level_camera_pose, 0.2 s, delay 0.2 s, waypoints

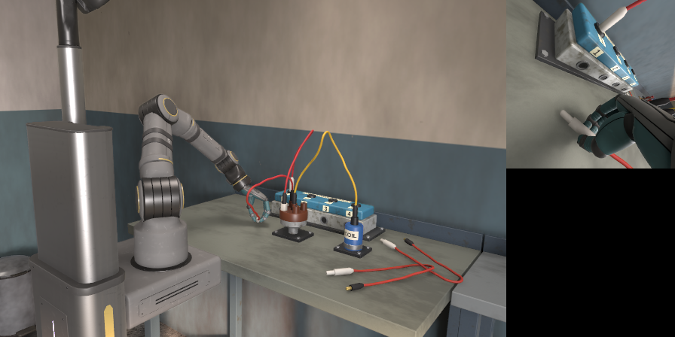R 22 437 1339, 0 98 -20, 100 0 1, 7, tips 13 30 103, 17 51 104, 3 50 104. Base. Camera 463, 0 19 98, 100 -1 0
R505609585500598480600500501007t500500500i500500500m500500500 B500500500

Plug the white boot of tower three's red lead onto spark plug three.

R505609585500598480600500502000t501512495i500491497m500496499
